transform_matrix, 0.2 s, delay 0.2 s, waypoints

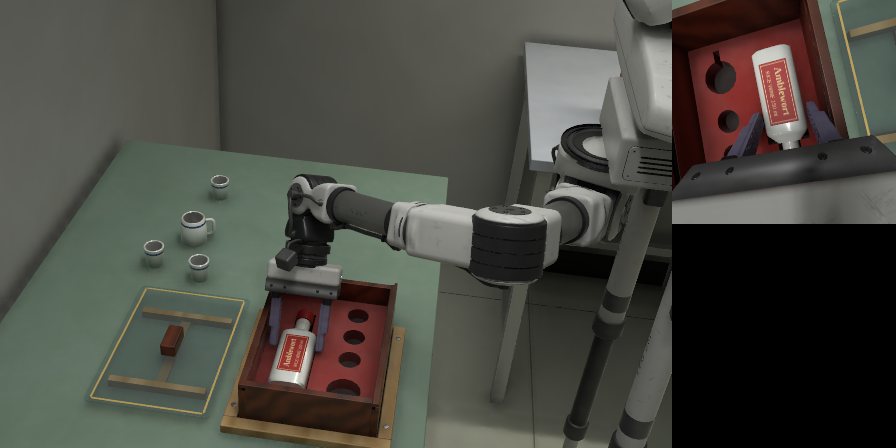R 667 211 45, 0 51 -86, 100 0 0, 61. Base. Camera 494 1234 993, 10 -81 -57, -99 -15 5
matrix: 0.000 1.000 0.002 0.667 0.862 -0.002 0.506 0.211 0.506 0.002 -0.862 0.045; gripper: 0.061
base: 0.000 0.000 0.000

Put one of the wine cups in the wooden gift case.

matrix: -0.001 1.000 0.001 0.679 0.867 0.000 0.498 0.203 0.498 0.002 -0.867 0.115
